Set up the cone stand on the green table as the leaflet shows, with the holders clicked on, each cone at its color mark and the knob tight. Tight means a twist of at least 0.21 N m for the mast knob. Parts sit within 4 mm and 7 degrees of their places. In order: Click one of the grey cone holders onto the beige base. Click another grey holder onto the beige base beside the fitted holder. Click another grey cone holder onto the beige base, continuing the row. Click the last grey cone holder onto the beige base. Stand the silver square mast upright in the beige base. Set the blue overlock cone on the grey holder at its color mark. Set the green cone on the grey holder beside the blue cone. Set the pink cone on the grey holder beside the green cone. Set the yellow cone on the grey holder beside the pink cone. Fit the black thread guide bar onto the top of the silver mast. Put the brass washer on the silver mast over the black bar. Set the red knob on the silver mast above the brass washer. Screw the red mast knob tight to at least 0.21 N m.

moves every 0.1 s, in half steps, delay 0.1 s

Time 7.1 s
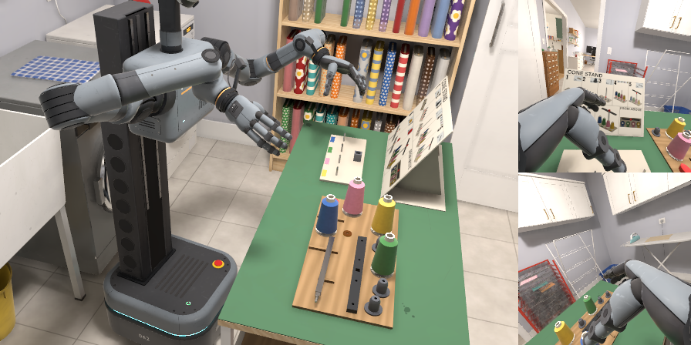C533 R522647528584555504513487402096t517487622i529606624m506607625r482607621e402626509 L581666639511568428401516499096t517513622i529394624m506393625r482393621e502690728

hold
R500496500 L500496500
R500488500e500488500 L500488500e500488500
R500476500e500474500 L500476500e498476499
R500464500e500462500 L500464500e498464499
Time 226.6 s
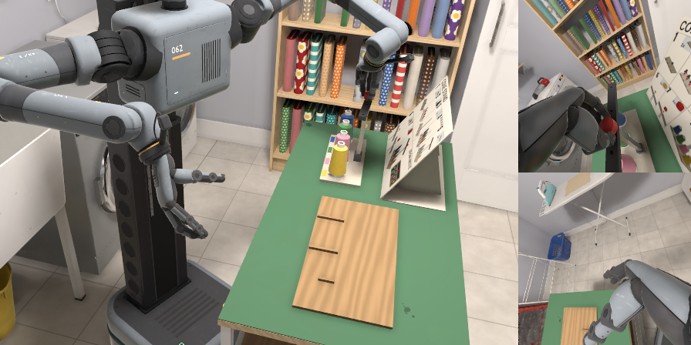C533 R485652458589544506473565429096t517487622i529606623m506607625r482607621e364606490 L598662625503600500500500400022t518472623i526431625m506437624r486457556e547585664

L498498499501558498500
L500498500500552500500m500512495e464480520
L500496500500552500500
L501496498500552500500
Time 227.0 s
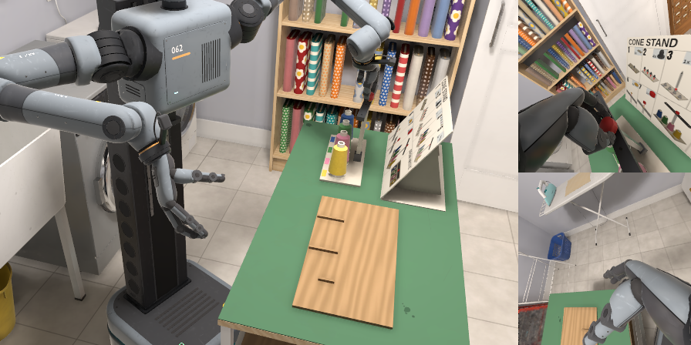C533 R485652458589544506473565429096t517487622i529606623m506607625r482607621e364606490 L597662625503600500457501410021t518471623i526431625m506437624r486457556e539580668

L502496501501552498500
L502496501501552498500
L500494500501542498500
L501494498500522500500t499470488i498520494m500510495
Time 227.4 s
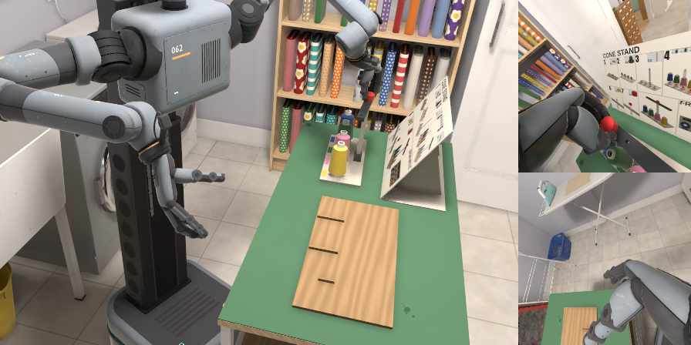C533 R485652458589544506473565429096t517487622i529606623m506607625r482607621e364606490 L597662626503600500426502433021t520472623i526430625m506438624r486457556e530575672

hold
hold
hold
L501496498500490497500
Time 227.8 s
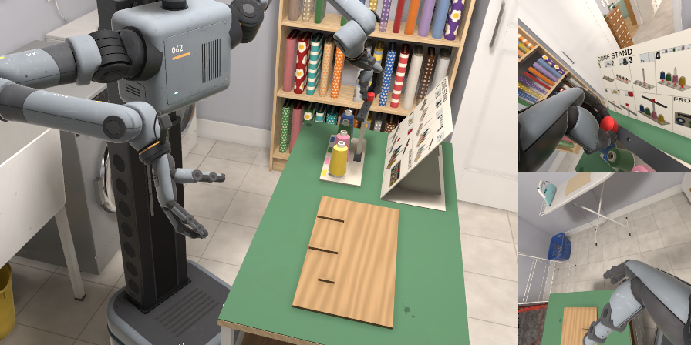C533 R485652458589544506473565429096t517487622i529606623m506607625r482607621e364606490 L597662626502600500423502437021t521472623i526430625m506438624r486457556e528574673

L500496500500482497500t498477492i499516496m500508497
L501494498498486499500t499492498i500505499m500503499
Lt501501500i500499500m500500499
L500494500t501501500i500499500m500499500
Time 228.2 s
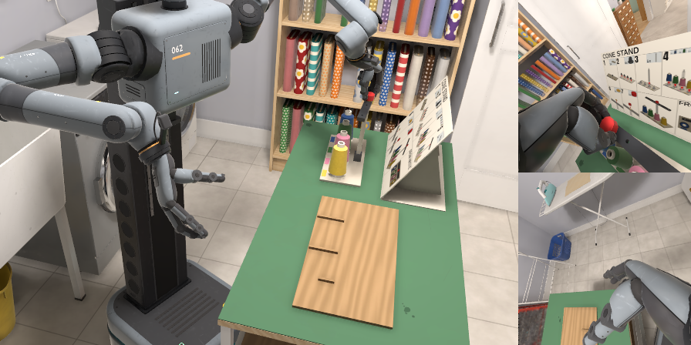C533 R485652458589544506473565429096t517487622i529606623m506607625r482607621e364606490 L598661625503600500429502430023t520473624i526430625m506437624r486457556e530575672

L499494502t500501500i500498500m500498500
Lt500501500i500498500m500498500
Lt499505500i500495500m500493500r500501502
Lt498509500i501493499m500488500r500502505
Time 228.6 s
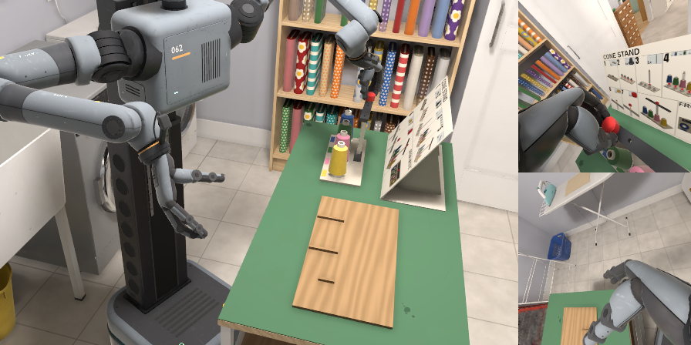C533 R484652458589544506473565429096t517487622i529606623m506607625r482607621e364606490 L598661625503600499429502430028t521475624i526427625m506435624r486457556e530575672

Lt497507500i500496499m500490500r500503506
L500500500t497501500i500503500m500498500r500502507
L500486500t498504500i500499500m500496500r500501505
L500470500t499509500i501492500m500491500r500500504
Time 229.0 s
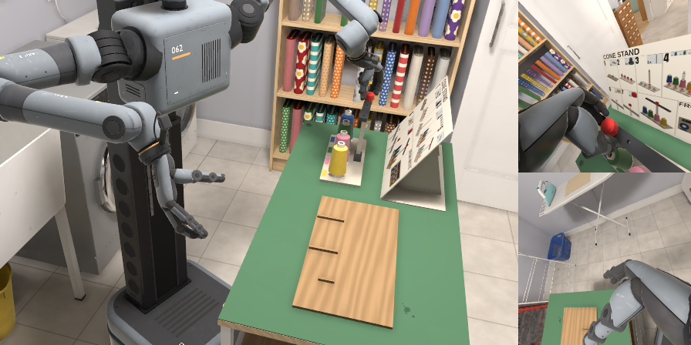C533 R485652458589544506473565429096t517487622i529606623m506607625r482607621e364606490 L598660625503600499429502430040t518481624i526424625m506425624r487460564e529575672

L500450500t500515500i501486500m500485500
L499434502e474496510
L500428500t500507500
L500434500
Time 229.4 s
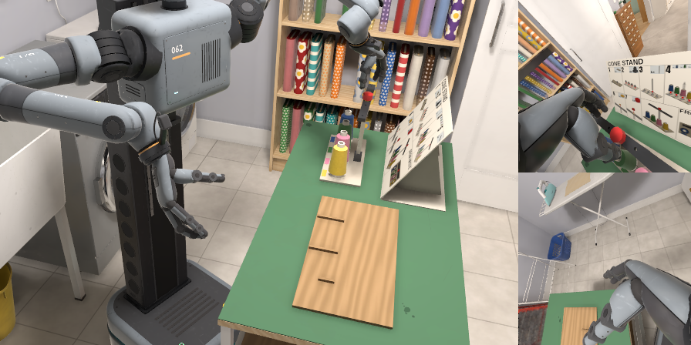C533 R485652458589544506473565429096t517487622i529606623m506607625r482607621e364606490 L598648625503600499429502430068t517495624i527411625m506411624r487460566e525573674

L500450500
L500466500
L501482498
L501492498
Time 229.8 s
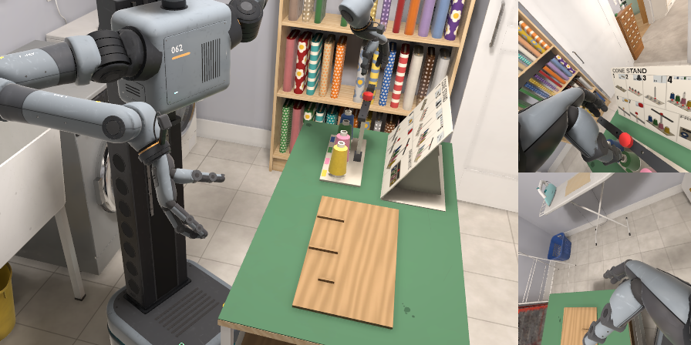C533 R485652458589544506473565429096t517487622i529606623m506607625r482607621e364606490 L597638625503600499429502430070t517497624i527410625m506410624r487460567e522572675

hold
hold
hold
hold
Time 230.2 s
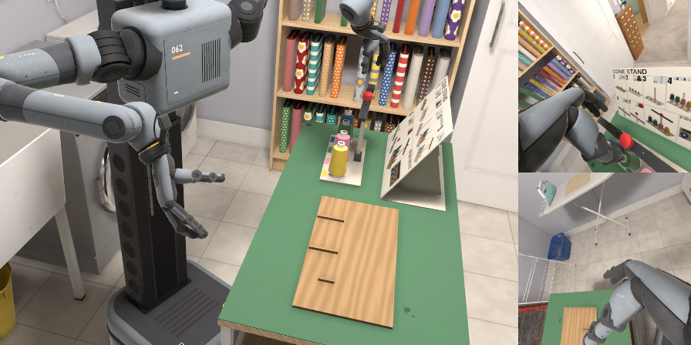C533 R485652458589544506473565429096t517487622i529606623m506607625r482607621e364606490 L598638625503600499429502430070t517497624i527410625m506410624r487460567e522572675

hold
hold
hold
hold
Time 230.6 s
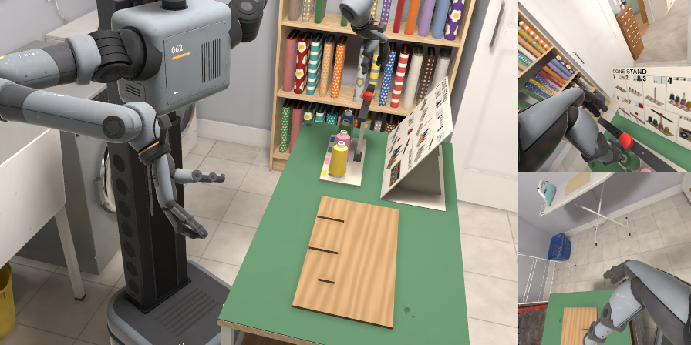C533 R485652458589544506473565429096t517487622i529606623m506607625r482607621e364606490 L598638625503600499429502430070t517497624i527410625m506410624r487460567e522572675

done
